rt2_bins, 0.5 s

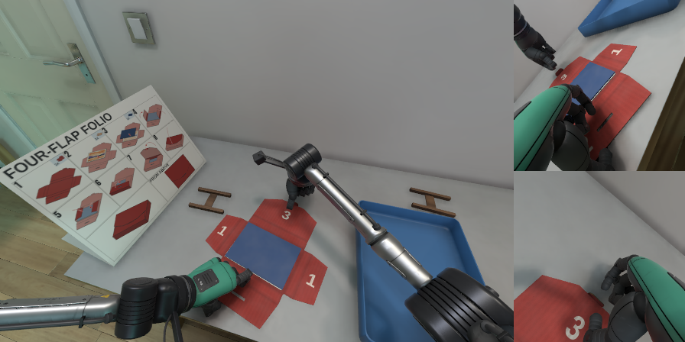R 560 -64 783, -21 6 -98, 94 -27 -21, 21, tips 16 21 106, 17 72 108, 6 44 74, -10 40 66, -21 39 60. L 299 79 765, 10 -14 -99, -65 74 -17, 33, tips 15 -14 109, 15 -80 110, 6 -43 74, -10 -40 66, -21 -39 59. Base. Head 4 38. Camera 133 6 1317, 72 6 -70, 7 -100 -1

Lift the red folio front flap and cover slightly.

0 128 138 118 128 128 127 199 128 128 128 128 128 128 128 128 128 128 128 128 128 128 128 129 128 131 128 128 127 166 128 129 128 128 128 128 128 128 128 128 128 128 128 128 128 128 128 128 128 128
